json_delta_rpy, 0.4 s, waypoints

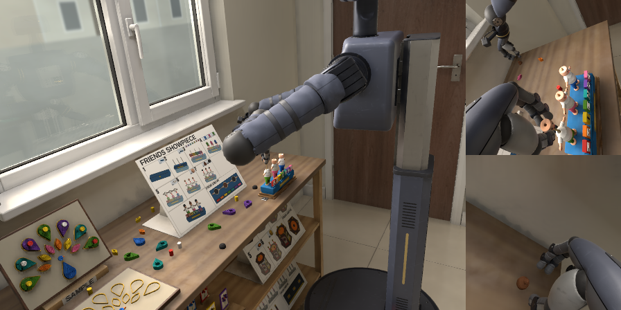R 708 -343 788, 0 0 -100, 98 -22 0, 38, tips 14 20 124, 24 73 125, 6 73 125, -10 40 66, -21 40 59. L 402 26 889, 2 -2 -100, -47 88 -2, 12, tips 15 -33 124, 24 -61 126, 6 -60 124, -10 -43 57, -22 -41 52. Base. Camera -157 1245 1443, 47 -81 -36, -88 -46 -10

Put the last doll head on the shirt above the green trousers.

{"right": {"position": {"x": 0.0, "y": 0.2, "z": 0.0}, "thumb": {"thumb_x": 0.1, "thumb_y": 0.0, "thumb_z": 0.0}, "ring": {"ring_x": -0.1, "ring_y": -0.1, "ring_z": -0.4}, "little": {"little_x": -0.5, "little_y": -0.1, "little_z": -0.6}}, "left": {"position": {"x": 0.0, "y": 0.4, "z": -22.0}, "rotation": {"roll": -0.3, "pitch": 0.6, "yaw": -0.5}, "grip": 0.00, "thumb": {"thumb_x": 1.1, "thumb_y": -9.1, "thumb_z": -2.1}, "index": {"index_x": -1.3, "index_y": 7.1, "index_z": -2.1}, "middle": {"middle_x": -0.1, "middle_y": 2.8, "middle_z": -1.0}, "ring": {"ring_x": -1.0, "ring_y": -0.1, "ring_z": -1.3}, "little": {"little_x": 0.3, "little_y": -0.2, "little_z": -0.3}}}
